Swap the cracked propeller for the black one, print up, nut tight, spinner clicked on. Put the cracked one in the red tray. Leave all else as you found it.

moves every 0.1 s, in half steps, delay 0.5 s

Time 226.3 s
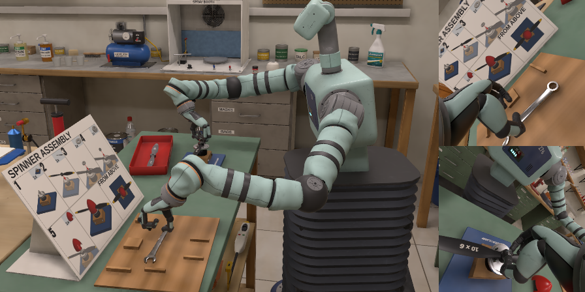C521 R482646643500600500563500422004t514526590i515550592m505537562e516615709 L458657511500600500598500479014t514479590i514442592m505463562e553629505

R504500499498602500500t502508497m500500497
R504500499498602500500e508488515
R504500499500602500500
R506500499500602500500m500500498
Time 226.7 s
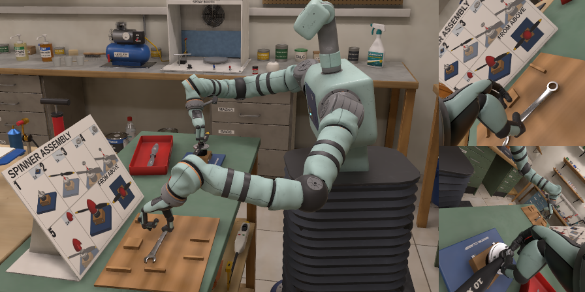C521 R482647644500600501489501401003t514527590i516548591m506537558e523618723 L458657511500600500598500479014t514479590i514442592m505463562e553629505

R506500499500602502500
R506500499500604502500
R505500497502604500500m500501498
R505500497502604500500
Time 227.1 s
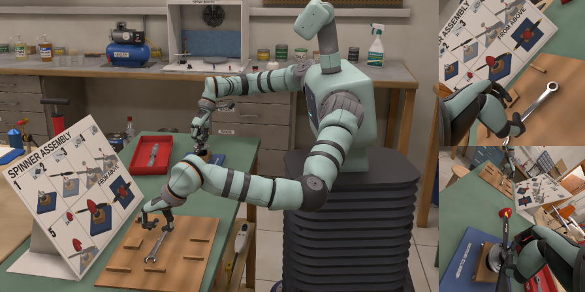C521 R482647644501600500422501438002t514528590i516548591m506537556e524615727 L458657512500600500598500479014t514479590i514442592m505463562e553629505

R505500497504596501500
R503498497504560501500
hold
hold
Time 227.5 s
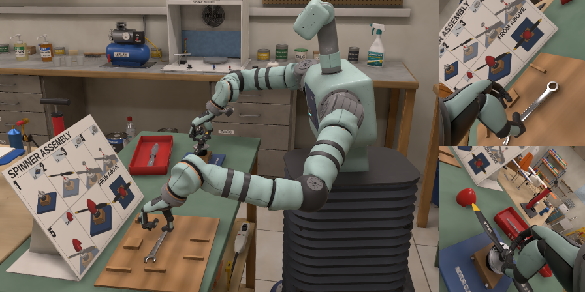C521 R482647645501600499401501512002t514528590i517548591m506537554e516607715 L458657512500600500598500479014t514479590i514442592m505463562e553629505

hold
Rt501506497i500494497
R503500497500496500500t501502499i500498499
R503500497500490500500t500499500i500501500
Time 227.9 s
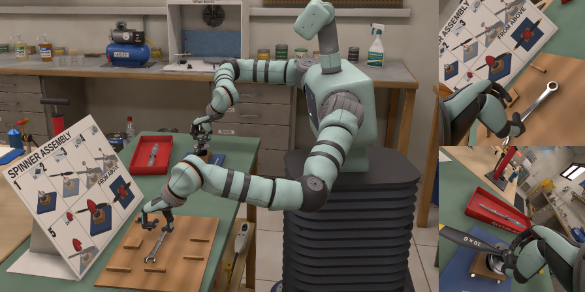C521 R482647645500600500416500555003t514528590i516548591m506538553e512595704 L458657511500600500598500479014t514479590i514442592m505463562e553629505

R503500497500478500500t500499500e508538525
R501500496500446500500t500498500i500502500
R501502496500414500500t500497500i500502500
R501502498500398502500t500494501i500507500m500500501
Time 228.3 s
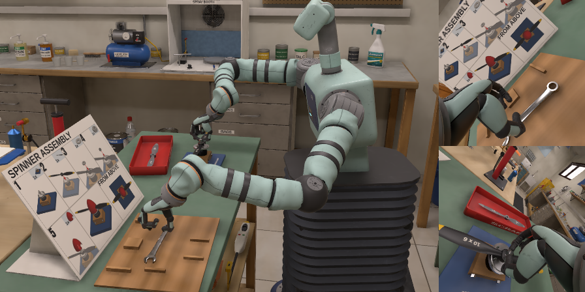C521 R482646645500600500415500553003t514527590i516548592m506538553e512595704 L458657511500600500598500479014t514479590i514442592m505463562e553629505

R502502500500394502500t500497500i499507499m500499505
R501500498500394502500i499504499
R501500496498396500500i499501500m500500505
R501500496498396500500m500500505
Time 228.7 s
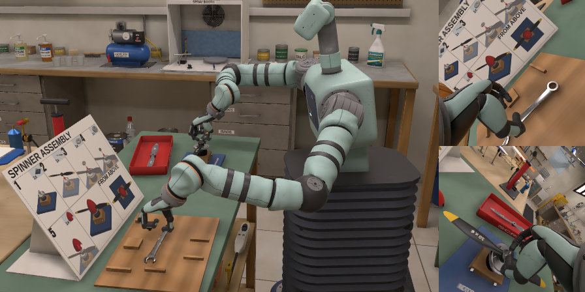C521 R482646644501600500401501516007t514525590i516551592m506538553e516607713 L458657511500600500598500479014t514479590i514442592m505463562e553629505

R501500496498396500500i499500500e514524509
R501500496498396499500m500500503
R503502495498396499500
R503500495498396500500
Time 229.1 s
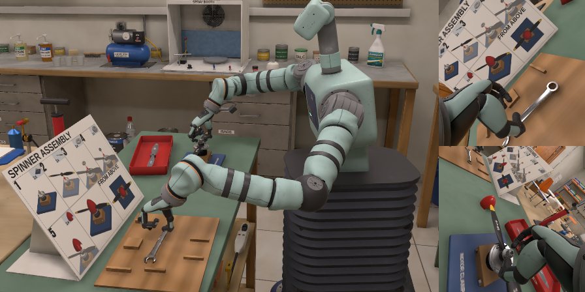C521 R482646644500600501420501440013t514522590i515557591m506537558e524616726 L458657512500600500598500479014t514479590i514442592m505463562e553629505

R503500495500396500500e465498438
R505500495500396500500
R505500495500394500500
R505500497502394500500
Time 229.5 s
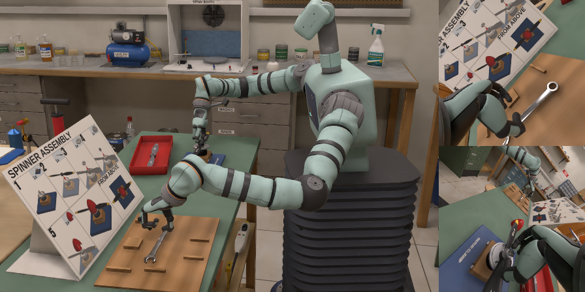C521 R482647644500600500487500401013t514522590i514557591m506537562e524619724 L458657512500600500598500479014t514479590i514442592m505463562e553629505

R505500497502402501500
R503500497502440501500
hold
hold
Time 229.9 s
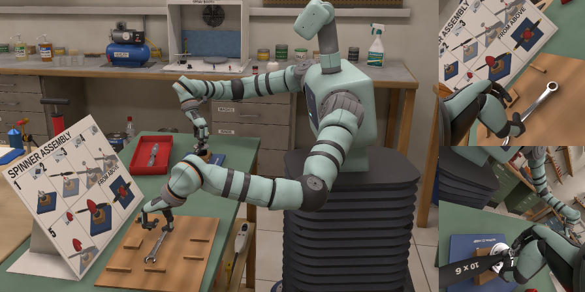C521 R482646643500600499563499422013t514522590i514557591m506537562e516616710 L458657512500600500598500479014t514479590i514442592m505463562e553629505

R502500500
Rt500503500i500498500
Rt500505500i500495500
R503500497502502500500
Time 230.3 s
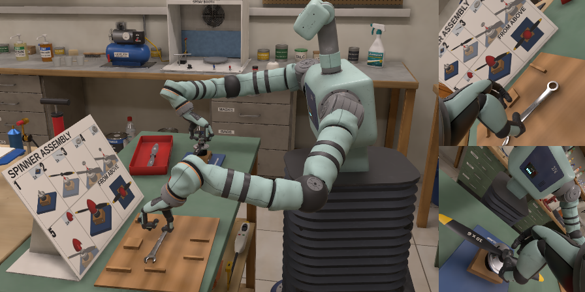C521 R482646643500600499591499459013t514522590i514557591m506537562e512610699 L458657511500600500598500479014t514479590i514442592m505463562e553629505

R504500499500506500500i500495500
R504502499500510500500i500495500
R502502500500516500500t500497500i501495500
R501502498500526500500t500496500i500495500
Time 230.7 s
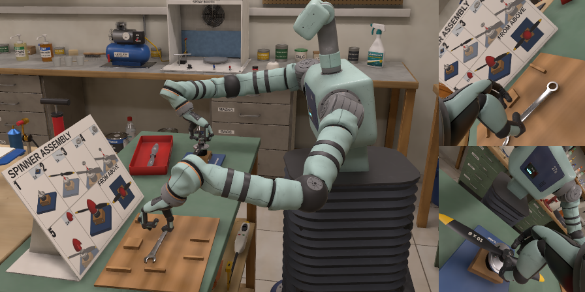C521 R482646643500600499591500458010t514524590i514555591m506537562e512610699 L458657511500600500598500479014t514479590i514442592m505463562e553629505

R503502497500556500500t500500499i500498499
R502502500500586500500t501505498i501496497m500500498
R499502502500600500500t501509497i501494496m500500497
R499500502500602500500i501493496e539532569
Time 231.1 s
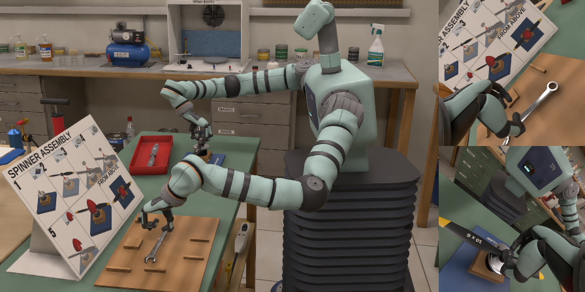C521 R482646643500600499587499451005t514526590i515550592m506537562e513611701 L458657512500600500598500479014t514479590i514442592m505463562e553629505

R502500500500604500500t501507498i502492496m500500497
R502500500499604502500t501507498i502491496
R502500500499602502500m500500497
R504500501498602500500e520494532
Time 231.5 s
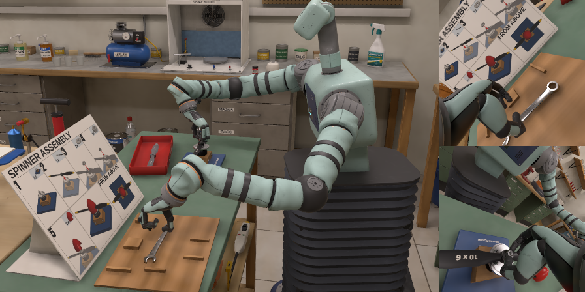C521 R482647643500600500547500412004t514526589i515549591m506537560e518616713 L458657512500600500598500479014t514479590i514442592m505463562e553629505

R504500501498602500500m500500498
R504502499498604500500m500500498
R504502499500604500500
R506502499500604500500m500500498
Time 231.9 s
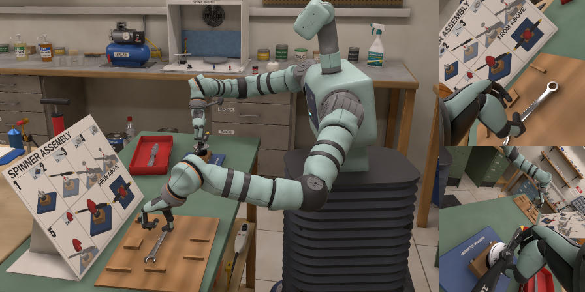C521 R482647644500600501470501405003t514527590i517548592m506537557e525617726 L458657511500600500598500479014t514479590i514442592m505463562e553629505

R506500499500602502500
R506500499502602501500
R505500497502604500500
R505500497502596501500
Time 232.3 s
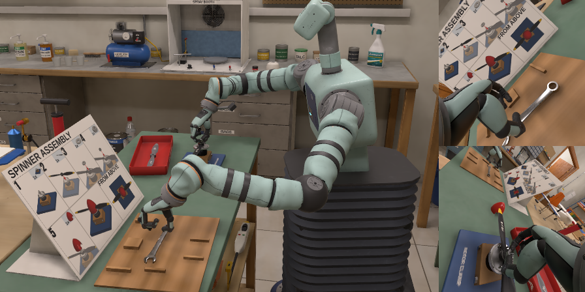C521 R482647644501600500411501454003t514527590i517548592m506537555e523613725 L458657512500600500598500479014t514479590i514442592m505463562e553629505

R503500497502560501500
R503498497
hold
Rt502506497i500493496m500501499
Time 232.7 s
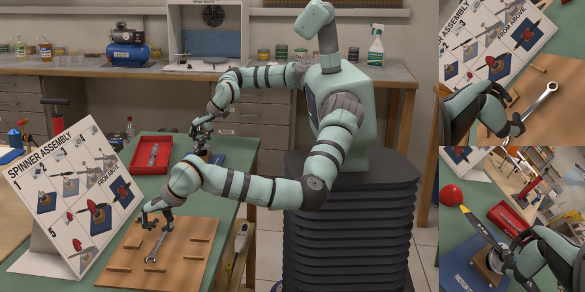C521 R482647645501600499405501531002t514527590i517548592m506537553e514602711 L458657512500600500598500479014t514479590i514442592m505463562e553629505

R503500497502500501500t502504498i500496498
Rt500501499i500499499m500499500
R503500497500496500500t499500500i501500500m500499501
R503500497500490500500t499499500i500501500
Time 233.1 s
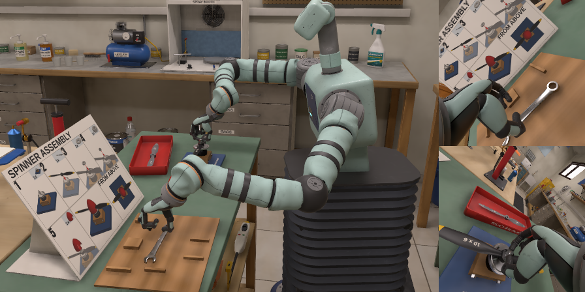C521 R482647645500600499416500554003t514527590i517548592m506537553e512595704 L458657512500600500598500479014t514479590i514442592m505463562e553629505

R503500497500478500500t500498500i501501500e508540525
R503502495500446500500t500497500i500502500
R501502498500414500500t500494500i500507499m500500501
R502502500500398500500t500497500i499508499m500500505
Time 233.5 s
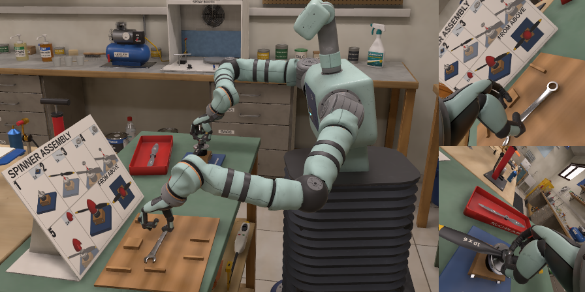C521 R482646645500600500415500553004t514526590i516549592m506537553e512595704 L458657511500600500598500479014t514479590i514442592m505463562e553629505

R501502498500394500500i498506499
R501500496499394502500i498502500m500500505
R501500496499396502500m500500504
R501500496498396500500i500499500m500500504
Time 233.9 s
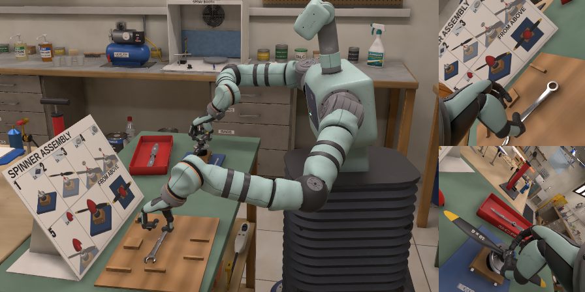C521 R482647644501600500401501516009t514523590i516552592m506537554e516607713 L458657511500600500598500479014t514479590i514442592m505463562e553629505

R500500498498396500500i500499500e512522509
R501500496498396500500
R503500495498396499500
R503500495498396499500
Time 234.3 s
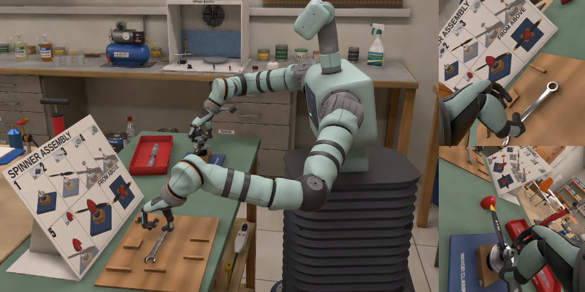C521 R482647644500600501420501440013t514521590i514558591m506537560e524616726 L458657512500600500598500479014t514479590i514442592m505463562e553629505

R503500495500396498500e467500436
R503500495500396500500
R505500495500394500500
R505500495502396500500
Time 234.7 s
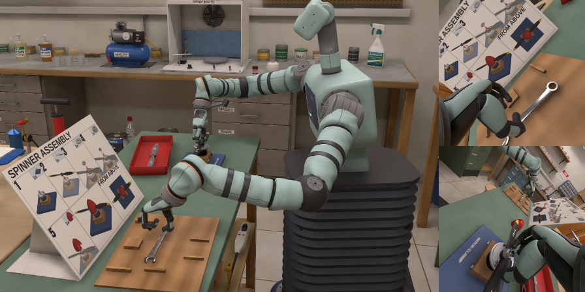C521 R482647644500600501487501401013t514521590i514557591m506537562e524618724 L458657512500600500598500479014t514479590i514442592m505463562e553629505

R505498497502404500500
R503498497502440501500
R501500498502480501500
hold
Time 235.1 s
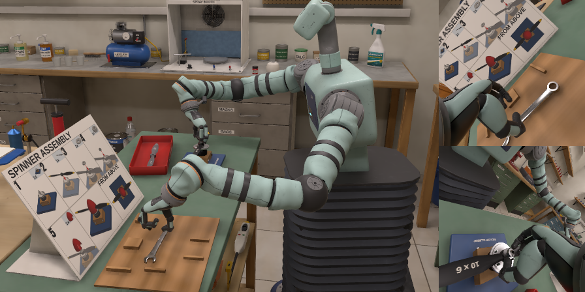C521 R482647644500600499563499422013t514521590i514557591m506537562e516616709 L458657512500600500598500479014t514479590i514442592m505463562e553629505

hold
Rt501503500i500497500
R503500497502502501500t501505500i501495500
R504500499500506500500
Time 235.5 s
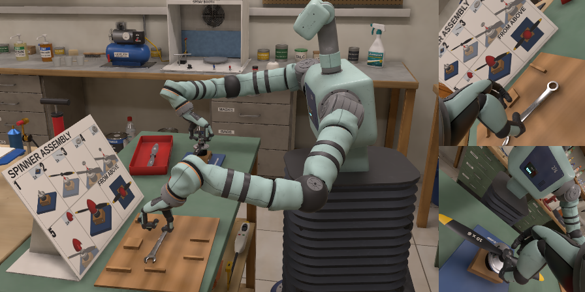C521 R482646643500600499591499458013t514521590i514557591m506537562e512610699 L458657511500600500598500479014t514479590i514442592m505463562e553629505

R504500499500510500500i500495500
R503502497500516500500t500502500i500495500
R503502497500526500500i500495500
R502502500500556500500t500498500i500499500
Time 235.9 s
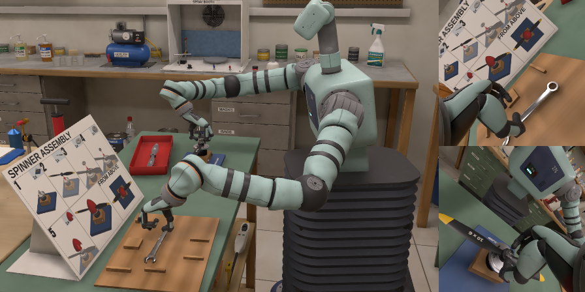C521 R482646643500600500591500458009t514524590i515554592m506537562e512610699 L458657512500600500598500479014t514479590i514442592m505463562e553629505

R502502500500586500500t500502498i500498498m500500499
R500502500500600500500t501506497i501495496m500500497
R500502500500602500500t501508496i501493496
R500502502500602500500t501507497m500500497e538522565
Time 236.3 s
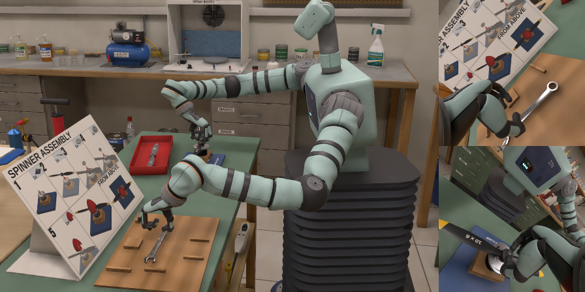C521 R482646643500600500584500446004t514526591i515549592m506537562e513612702 L458657511500600500598500479014t514479590i514442592m505463562e553629505

R502500501498602500500t501508497i501492496m500500497
R502500501499602502500
R504500499498604500500m500500497e520492532
R504500499498604500500i502491496
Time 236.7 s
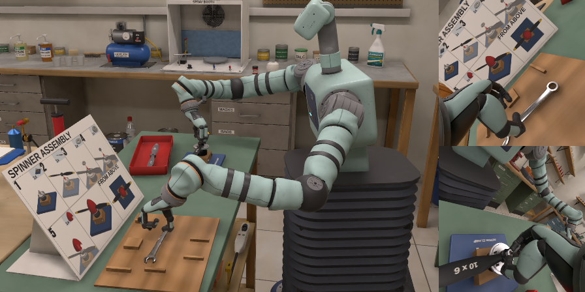C521 R482647643500600501528501404004t514527589i515549591m506537560e520617717 L458657512500600500598500479014t514479590i514442592m505463562e553629505

R506500499500602500500
R506500499500602500500m500500498
R504500499500604502500e470484460
R505500497502604501500
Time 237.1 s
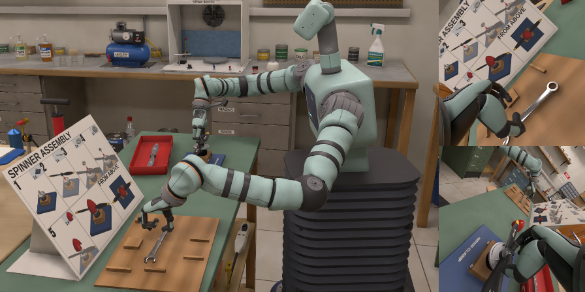C521 R482647644500600501452501412003t514528589i515549591m506537557e525617727 L458657512500600500598500479014t514479590i514442592m505463562e553629505

R505502497502602500500t502507497m500501498
R505500497502602500500
R505500497502596501500
R503498497503560503500
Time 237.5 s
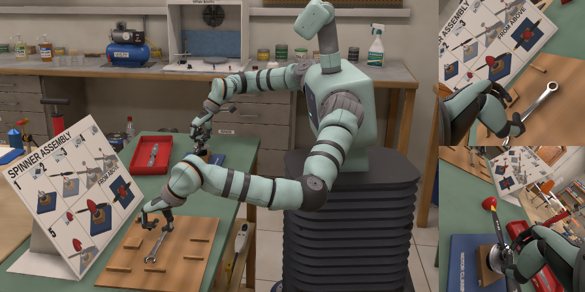C521 R482647644500600500404500473003t514528590i516548592m506537554e521612722 L458657511500600500598500479014t514479590i514442592m505463562e553629505

hold
hold
R501500498502500500500
hold
